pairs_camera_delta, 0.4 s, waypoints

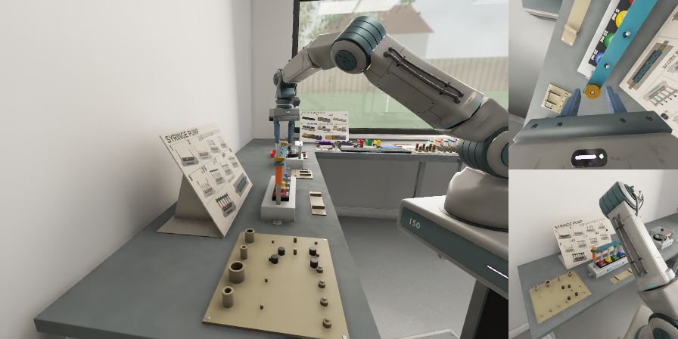R 116 -116 949, 1 97 26, -91 11 -40, 47. Camera 338, -1 -96 -26

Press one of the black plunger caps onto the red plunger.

position x=-6 y=-17 z=-60 rotation rx=-0.1 ry=-11.7 rz=-3.2
